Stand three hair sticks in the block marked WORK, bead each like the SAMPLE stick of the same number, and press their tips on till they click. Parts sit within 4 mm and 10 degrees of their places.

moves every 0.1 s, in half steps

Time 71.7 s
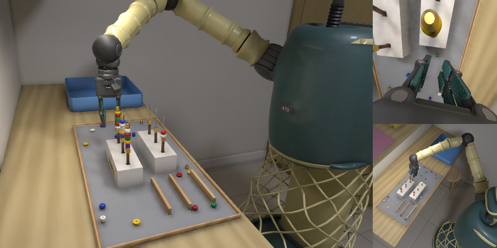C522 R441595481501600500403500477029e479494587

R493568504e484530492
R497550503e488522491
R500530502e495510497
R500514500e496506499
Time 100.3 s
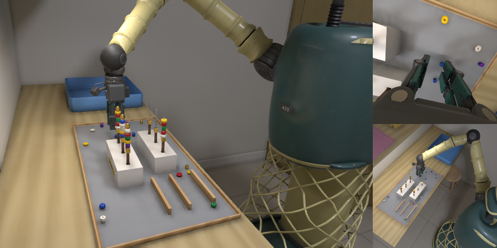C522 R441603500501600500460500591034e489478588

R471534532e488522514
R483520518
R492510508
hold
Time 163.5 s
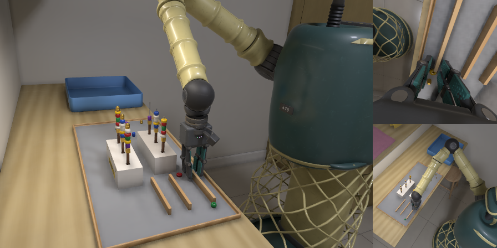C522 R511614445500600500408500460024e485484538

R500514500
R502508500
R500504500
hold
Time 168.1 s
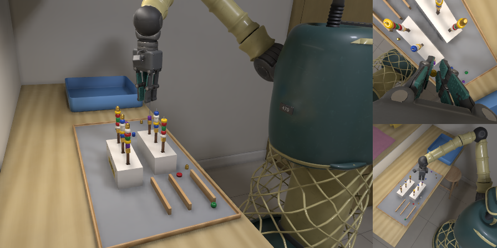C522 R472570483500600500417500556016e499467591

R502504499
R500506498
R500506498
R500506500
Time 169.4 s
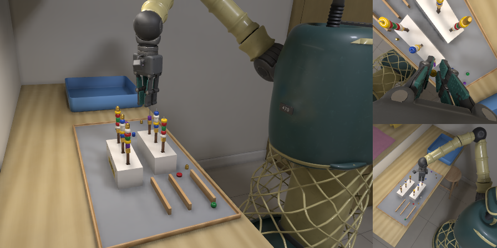C522 R472574483500600500417500556016e498467590

R500516500
R500524500
R502530500
R502532499e487514493
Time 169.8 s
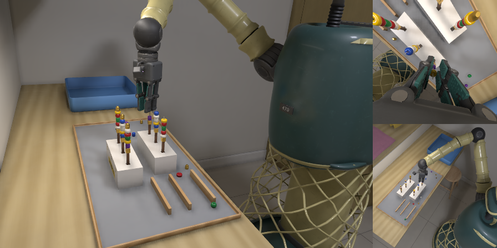C522 R472580483500600500417500556016e496468589

R500528498
R500524500
R500514500
R500506500500500500512
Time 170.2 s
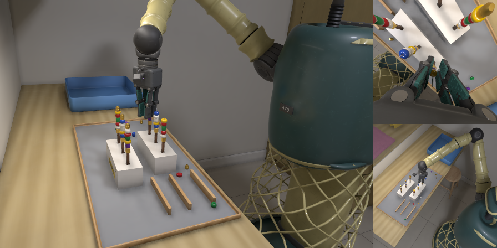C522 R472584483500600500417500556016e495470587

R500502500
hold
hold
hold
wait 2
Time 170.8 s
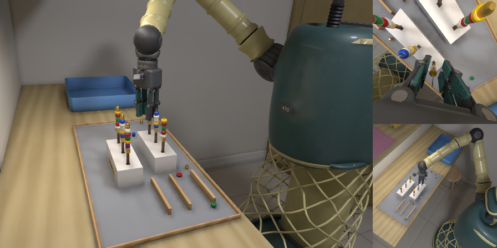C522 R472584483500600500417500556029e494470587

R500492500
R500478498
R502452499
R503428497500500500505e520482518
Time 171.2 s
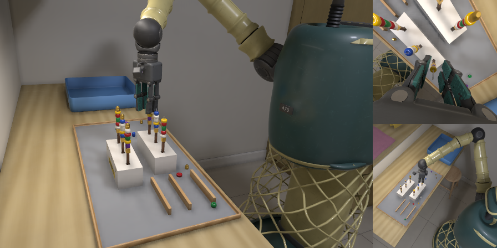C522 R472577483500600500417500556029e496469589

R512414485500498500500e520478509
R524420465500496500500e520472487
R541456438502492499500e510474451
R554492417502488499500e501482424
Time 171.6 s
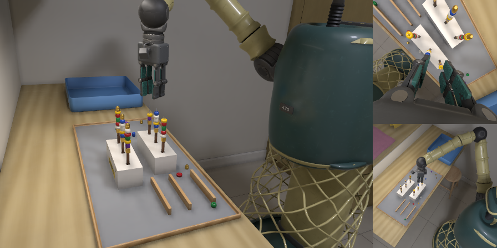C522 R479564473500600500415500552034e500463586

R561512408500486500500e496488412
R563518409500486500500e496492410
R563520409498484500500e497496406
R563524407498484500500e497502406
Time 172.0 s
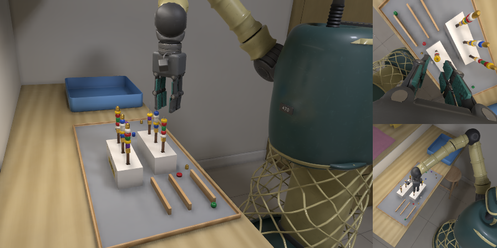C522 R492568454500600500409500543034e500461566

R560534410498484500500e496508404
R557548415498486500500e494514401
R553560421498486500500e494520403
R550568424498488500500e496526404
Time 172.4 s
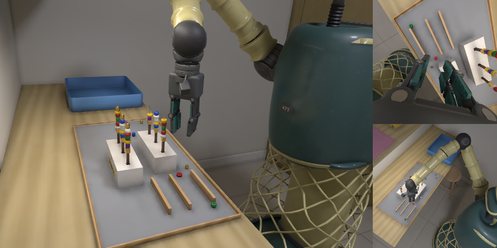C522 R504578436500600500405500533034e499463544

R550570426500488500500e498532404
R549570428500488500500e500534405
R549570428498486500500e503536406
R548570428498488500500e507538407
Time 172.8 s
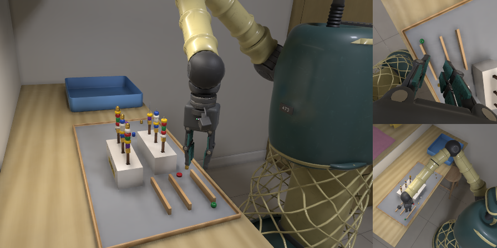C522 R514593420500600501403500524034e499470523

R545568431498490501500e510540412
R543562437498492501500e512538421
R536548449
R524536463
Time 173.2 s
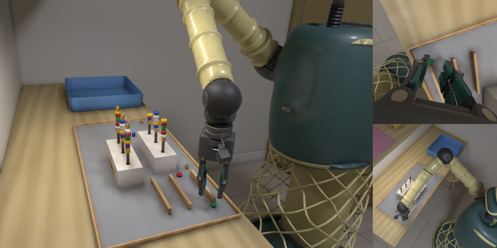C522 R523605408500600501402500519034e502478506

R514522479
R507512489
R503506495
R500504498
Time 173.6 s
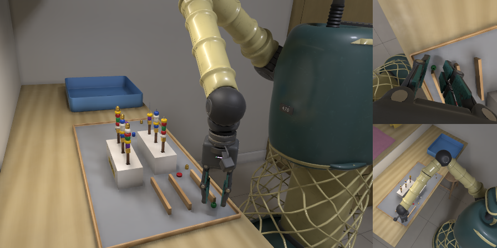C522 R524608405500600500402500519034e503480501

R500502500
hold
hold
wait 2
R498506501500500500492
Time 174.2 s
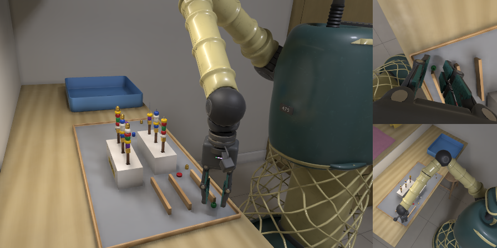C522 R524608405500600500402500519034e503480501

R497512503
R500522502
R502528499
R502528499e493518488
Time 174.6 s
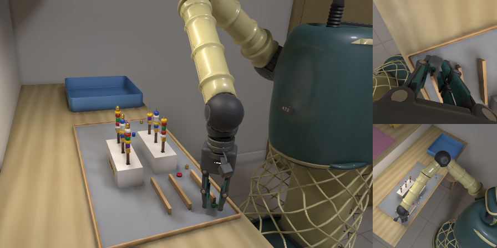C522 R524612406500600500402500519026e503482500

R500524500
R500516500
R500508500
hold
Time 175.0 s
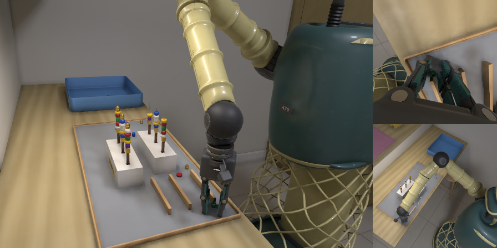C522 R524616406500600500402500519026e502484498

hold
R500500500500500500474
hold
hold
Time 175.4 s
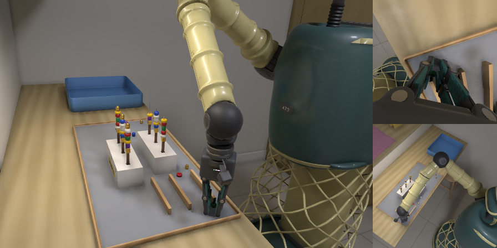C522 R524616406500600500402500519014e502484498

hold
hold
hold
R502492500
R502480500
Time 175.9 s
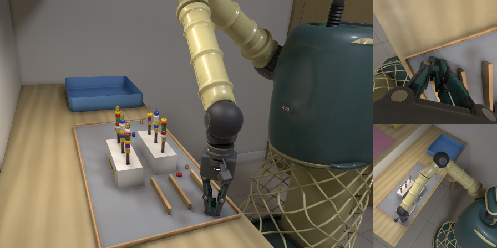C522 R524616406500600500402500519014e502484498

R499458504
R493438511500502500500
R477428531500512500500e495460559
R464428553500522498500e491456576
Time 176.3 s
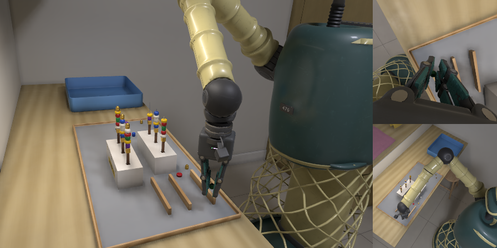C522 R521602410500600500403500525013e503477506

R454434567500526498500e491454584
R453438571502526500500e495454585
R452440572502526500500e498458586
R450438574502528499500e502460589
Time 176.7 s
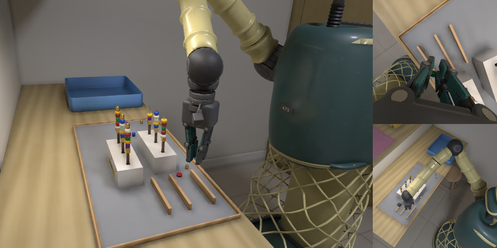C522 R511588426500600499410500544013e502467525

R450438574500528498500e504464590
R451440572502528500500e507466586
R450440574502528500500e509468587
R450444574502528500500e511472587
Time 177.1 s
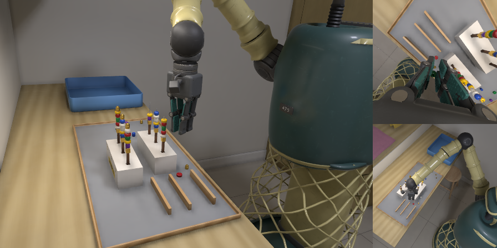C522 R500575441500600499421501562013e503460545

R447454577502530500500e512478584
R444464581502532500500e510482581
R441480584502534500500
R440492588502536500500
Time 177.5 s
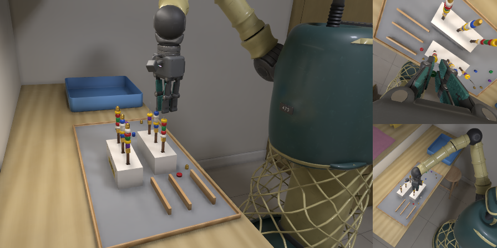C522 R488569459500600499438500579013e505455563

R440498588502536500500e508496572
R441498586502534500500e506502572
R444500583502526500500e506504564
R450500574502518500500e504504557
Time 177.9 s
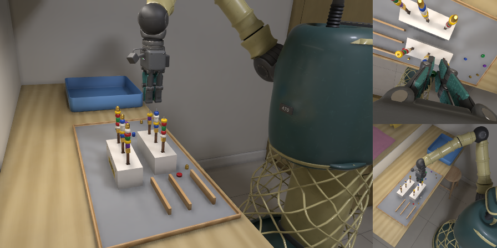C522 R475568477500600500457500590013e507456578

R463504557502510500500
R474508539
R487510519
R496508507
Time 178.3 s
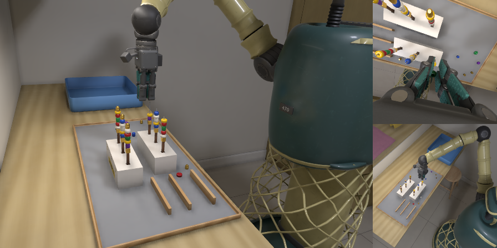C522 R471570485500600500460500592013e506457585

R500506500
R500504498
hold
R500500498
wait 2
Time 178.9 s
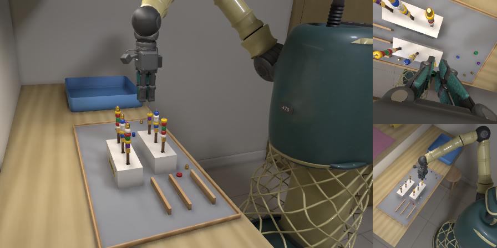C522 R470571485500600500460500592013e506457585

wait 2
R502502499
R502506499
R500506498
R500506500
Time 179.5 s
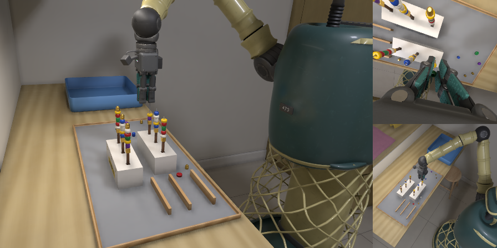C522 R471572484500600500460500592013e506457584

R500504500
R500506500
R500508500
R502508500
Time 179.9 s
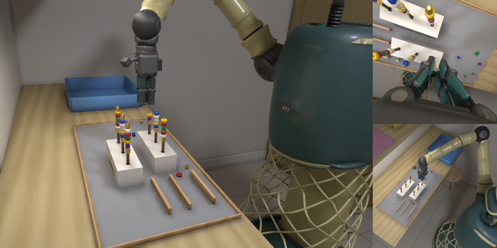C522 R471573485500600500460500592013e505457584

hold
hold
R500498498
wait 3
R500504500
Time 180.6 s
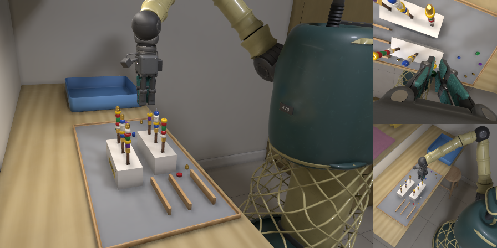C522 R471574484500600500460500592013e505457584

R500512500
R500522500e490510498
R500528500e486512497
R502532500
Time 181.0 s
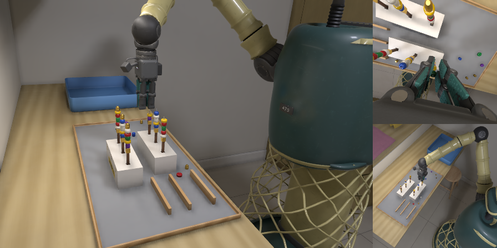C522 R470578484500600500460500591013e504459583

R502528499
R502520499
R500510500500500500515
hold
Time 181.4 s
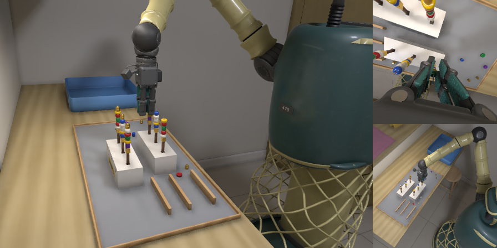C522 R471583484500600500460500591015e502460581

R500500500
hold
hold
hold
R500494500
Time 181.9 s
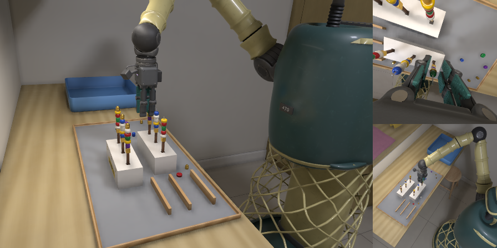C522 R471583485500600500460500591029e502460581

R500482498
R502458499
R503436497500502500504e521486522
R512426486500510500500e528478513
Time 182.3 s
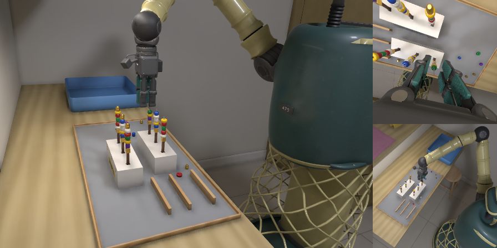C522 R471572484500600500461500592032e505458584

R522432472500522500500e534468488
R533456453500546500500e540454450
R545484437500568500500e546448417
R550500432500580500500e552448402
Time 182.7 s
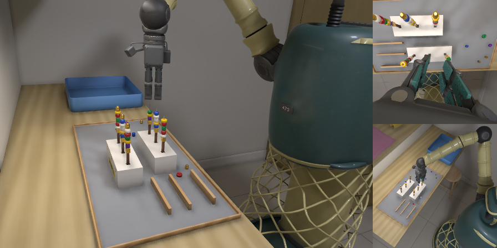C522 R479565473500600500499500600033e514449574

R550504432500582500500e559454399
R550502434500580500500e563460399
R550502432500580500500e568464398
R551500430500580500500e571468399
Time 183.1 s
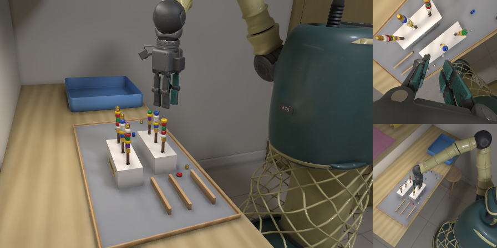C522 R488566461500600501551500586033e527440551

R551504430498578500500
R547520436498572500500
R541540444500562500500
R531568458500538500500e521516419
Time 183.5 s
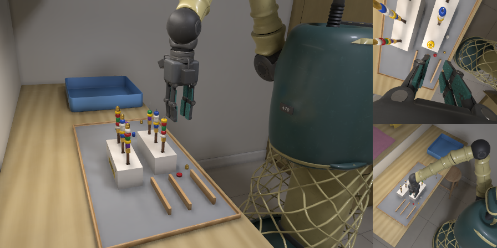C522 R499572446500600501589500545033e542436529

R522590472498516500500e488528433
R513600483498506500500e475536438
R510598484e475538438
R511594488e476540442
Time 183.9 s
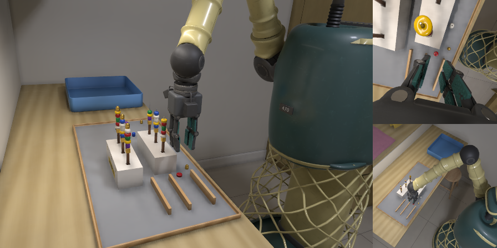C522 R503593441500600501591500540033e539444514

R505584495e476536450
R502566500e479530462
R500548500e486522474
R502528500e492514483
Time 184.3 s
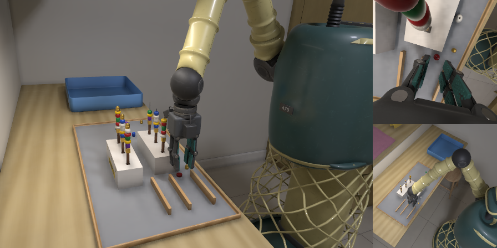C522 R503607441500600500591500541033e534451505

R500514500e496506493
Re499502498
R500504500500502500500
hold
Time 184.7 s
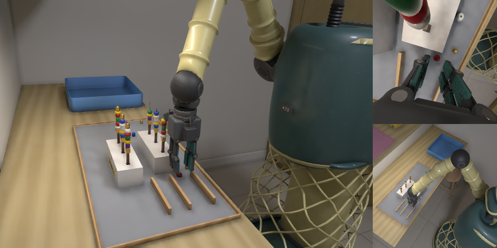C522 R503608441500600500592500540033e534452503

hold
hold
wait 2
R501506502500500500489
R501512504
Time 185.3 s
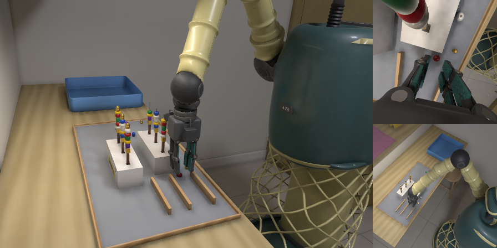C522 R503609441500600500592500540024e534452503

R501522502
R500530500
R500532500
R500524500
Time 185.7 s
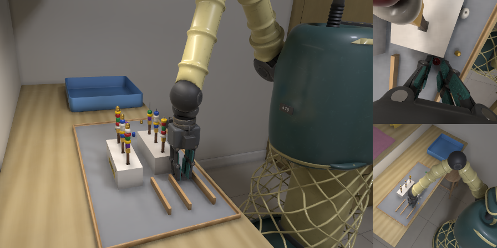C522 R503615442500600500592500540022e532455500

R502516500
R502508500
hold
hold
R500498500500500500478
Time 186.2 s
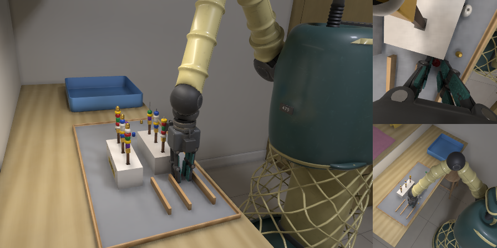C522 R503616442500600500592500540022e532456498

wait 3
R500500500
hold
hold
R500492500
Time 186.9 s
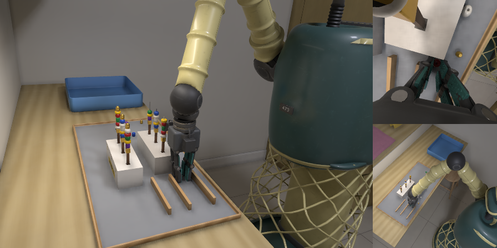C522 R503616442500600500592500540016e532456498

R500482500e500490515
R500458500e508478527
R500436500e519464540
R502414500e526456552
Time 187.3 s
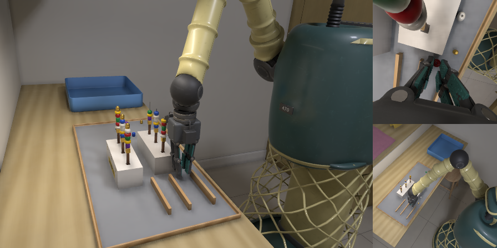C522 R503608442500600500592500540016e534452504

R499402504500498500500e528452561
R493398511500494500500e524452568
R490398516500492500500e518456573
R489398520500492498500e516462574
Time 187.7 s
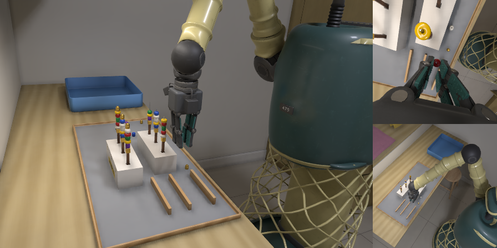C522 R502586444499600500590501543016e539441518

R486402523500488498500e514468576
R477420540502474499500e493478585
R466444559502458500500e469490595
R453474577500444500500
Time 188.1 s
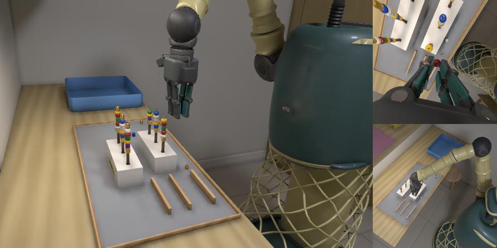C522 R497569452500600500580500560016e538436537

R447494587500436500500
R446502589502432500500e432524611
R449504588502434500500
R452504583502438500500
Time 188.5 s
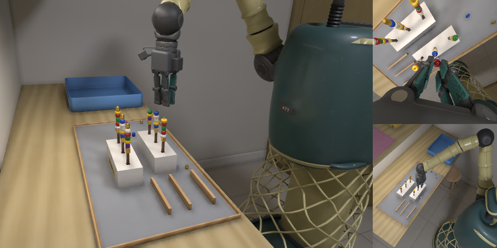C522 R486568471500600499543501591016e525441562

R456504573502446500500e455534594
R467504558502466500500e470526569
R475506541
R488508524
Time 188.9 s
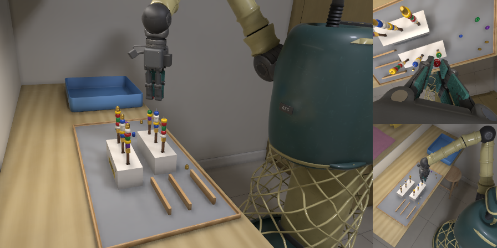C522 R478569484500600500517500598016e518446577

R498508508
R500506502
R500504500
hold
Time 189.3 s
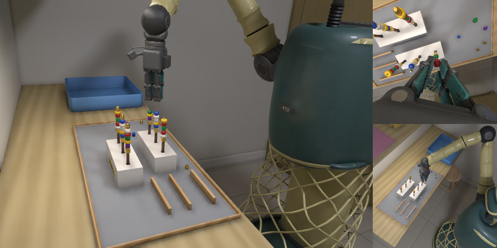C522 R477570486500600500518500598016e518446577

R501500496
hold
hold
hold
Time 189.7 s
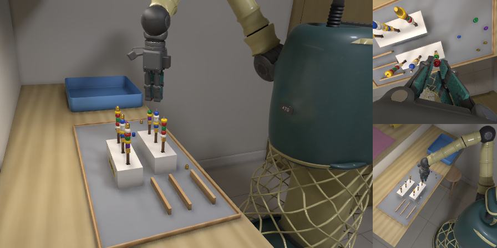C522 R477570485500600500518500598016e518446577

hold
R500502500
R500504498
R500508498
R500508498
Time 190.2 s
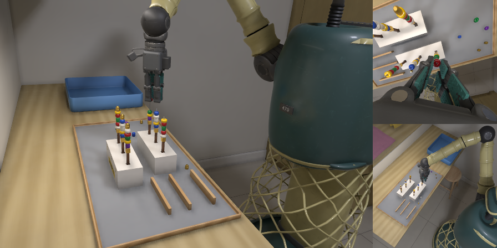C522 R477571485500600500518500598016e518446576

R500508500
R500506500
R500506500
R500508500
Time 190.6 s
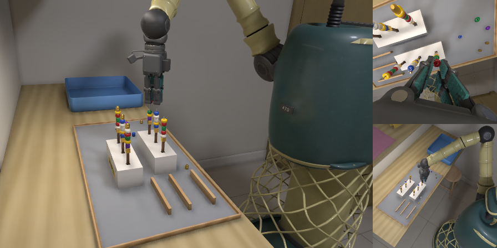C522 R477573485500600500518500598016e517446575

R500510500
R500510498
R502510499
R502510500
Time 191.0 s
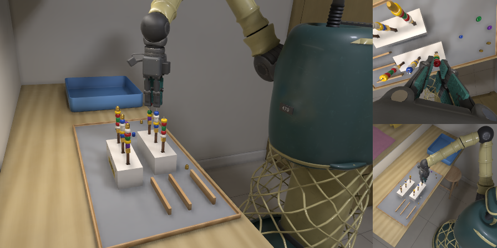C522 R477575485500600500518500598016e516447574

R500510500
R500510500
R500510498e491508502
R500510498e491508502
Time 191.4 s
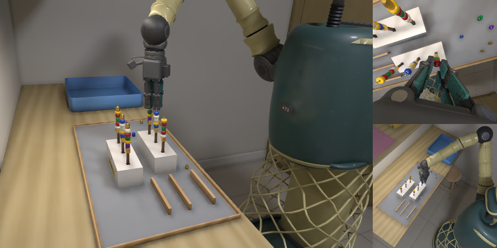C522 R477577485500600500518500598016e515448574

R500510500e494504499
R502508500500500500513e497500497
R502504500e499500498
Re500500498
